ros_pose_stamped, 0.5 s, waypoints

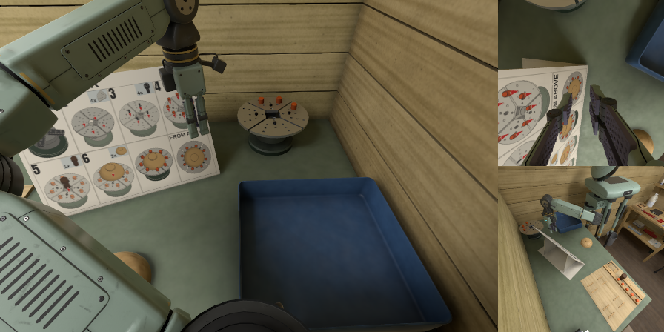R 688 107 1021, 0 -1 -100, -90 -43 0, 26. Base. Head -2 45. Camera 237 -3 1330, 71 -2 -71, -3 -100 0
pose: {position: {x: 0.6881, y: 0.1071, z: 1.0212}, orientation: {x: 0.846, y: -0.533, z: 0.003, w: 0.001}}
gripper: {position: 0.0259}
base: {forward: 0.0000, left: 0.0000, turn_left: 0.000}
head: {pan: -0.035, tilt: 0.785}

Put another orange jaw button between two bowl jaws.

pose: {position: {x: 0.6176, y: 0.2437, z: 1.0229}, orientation: {x: 0.824, y: -0.567, z: -0.002, w: 0.000}}
head: {pan: -0.037, tilt: 0.786}
